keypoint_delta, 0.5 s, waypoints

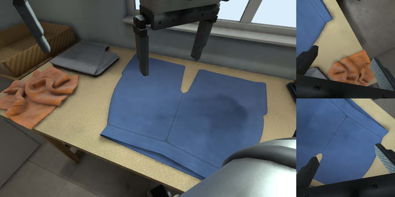R 47 147 235, 0 100 1, -90 0 -44, 110. L -232 112 202, 0 100 0, -90 0 -44, 103. Base. Head -27 48. Camera 402, 0 74 67, 100 0 0

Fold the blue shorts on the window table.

R478523555486496504508500542 L520529506499500520499501477
